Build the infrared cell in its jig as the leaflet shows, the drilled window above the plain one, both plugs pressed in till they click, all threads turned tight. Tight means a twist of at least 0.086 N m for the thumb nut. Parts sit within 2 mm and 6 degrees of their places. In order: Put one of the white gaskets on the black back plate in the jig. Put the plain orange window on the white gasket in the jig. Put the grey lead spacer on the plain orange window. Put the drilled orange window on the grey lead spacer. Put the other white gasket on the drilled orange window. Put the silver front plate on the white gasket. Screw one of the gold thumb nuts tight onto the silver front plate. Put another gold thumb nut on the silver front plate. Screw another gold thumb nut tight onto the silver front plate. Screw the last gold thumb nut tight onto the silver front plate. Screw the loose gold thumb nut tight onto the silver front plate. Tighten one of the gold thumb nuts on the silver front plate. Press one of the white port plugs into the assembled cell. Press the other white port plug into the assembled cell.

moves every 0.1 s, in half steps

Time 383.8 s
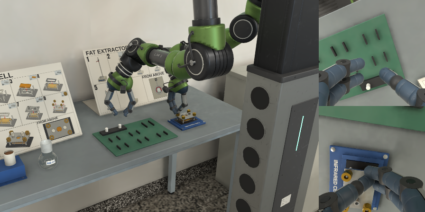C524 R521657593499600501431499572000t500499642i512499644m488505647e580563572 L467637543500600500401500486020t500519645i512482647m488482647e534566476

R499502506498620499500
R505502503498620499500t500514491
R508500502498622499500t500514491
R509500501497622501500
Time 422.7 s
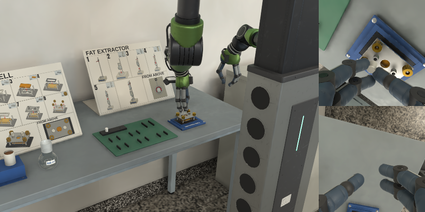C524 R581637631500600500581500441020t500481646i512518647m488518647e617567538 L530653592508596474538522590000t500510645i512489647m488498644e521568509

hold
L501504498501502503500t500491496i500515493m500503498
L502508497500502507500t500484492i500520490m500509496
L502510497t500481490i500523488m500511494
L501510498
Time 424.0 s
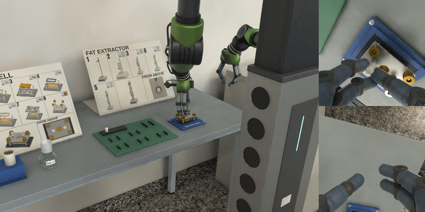C524 R581637631500600500581500441020t500481646i512518647m488518647e617567538 L530657592504596474538522590000t500507643i512488647m488502642e521568510

hold
L500510493
L500508493
L502504492
L502502492
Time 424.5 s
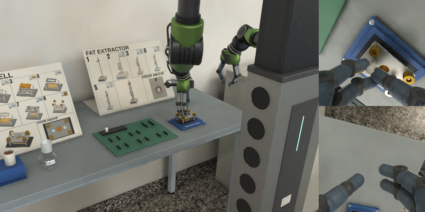C524 R581637631500600500581500441020t500481646i512518647m488518647e617567538 L530657592504596474538522590000t500507643i512488646m488502642e521568510

hold
L504504493
L504508493
L504512493
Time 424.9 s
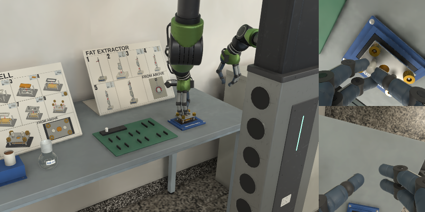C524 R581637631500600500581500441020t500481646i512518647m488518647e616567538 L530657592504596474538523590000t500507643i512488646m488502642e521568510

L504514493
Lt500485493
hold
hold
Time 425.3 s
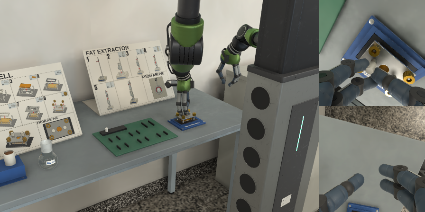C524 R581637631500600500581500441020t500481646i512518647m488518647e616567538 L530658592504597474538522590000t500507643i512488646m488502642e521568510

L503504495
L503498495t500489495i500520491m500505497
L502496497t500496499i500507498m500502499
L502496497t500500499i500499500m500499500
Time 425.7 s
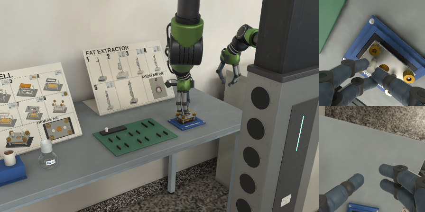C524 R581637631500600500581500441020t500481646i512518647m488518647e616567538 L530657592504596474538523590000t500509644i512488647m488502642e521568510

L502496497t500501499i500498500m500498500
Lt500502499i500497499m500497500
L502496497m500497500
L501496498i500498500
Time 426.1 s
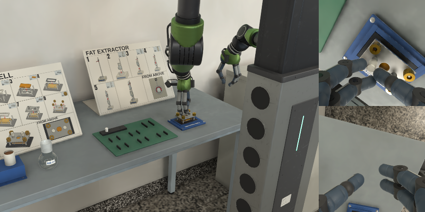C524 R581636631500600500581500441020t500481646i512518647m488518647e617567538 L530657591504596474538523589002t500511643i512485646m488499642e521568510

L501492498i500499500m500496501
L498488499t500503502i500501501m500491503
L499480497t500504502m500489503
L498472496500504500500t500507502i500498500m500488503
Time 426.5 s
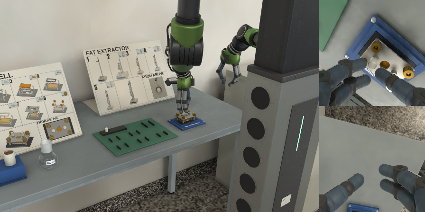C524 R581637631500600500581500441020t500481646i512518647m488518647e617567538 L530655592504596474538523590008t500513644i512485647m488492644e521568509

L488462493500532500500t500506501m500491502
L470458487501564498500
L438464475502586497500m500497501
L409476465500594496500
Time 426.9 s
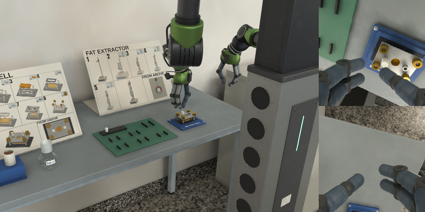C524 R581637631500600500581500441020t500481646i512518647m488518647e617567538 L526649590497597474563522575019t500519645i512482646m488483646e520568508

L388488457500596496500m500499500
L379494453499598495500m500499500
L377498452499598495500
L375500451497598493500
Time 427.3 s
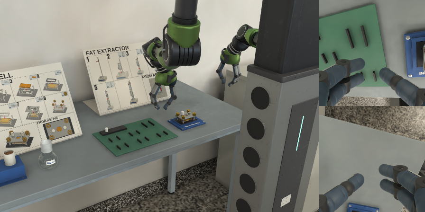C524 R581637631500600500581500441020t500481646i512518647m488518647e616567538 L503647581485597481596519521020t500519645i512482646m488482647e518568508

L375500451496598495500
L375498451496598495500
L376498450495598497500
L375498449494598499500
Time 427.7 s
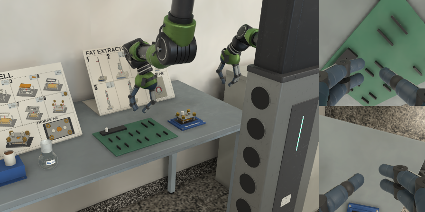C524 R581637631500600500581500441020t500481646i512518647m488518647e617567538 L481647574480597490592516465020t500519645i512482646m488482647e514568510

L375498449494598499500
L375500449491598499500
L376508450491596499500
L383518454492598502500
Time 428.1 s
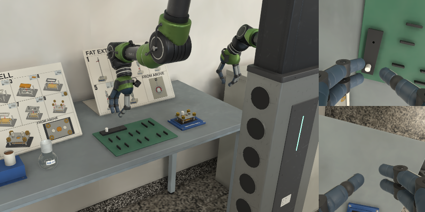C524 R581637631500600500581500441020t500481646i512518647m488518647e617567538 L460648566479598500558513420020t500519645i512482646m488482647e509567512

L409532462493598503500
L439540473495594504500
L470532484497566505500
L486516492498536503500
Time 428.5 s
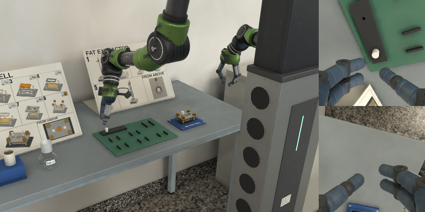C524 R581637631500600500581500441020t500481646i512518647m488518647e617567538 L450654562480598508514511402020t500519645i512482646m488482647e508567511

hold
hold
hold
hold
hold
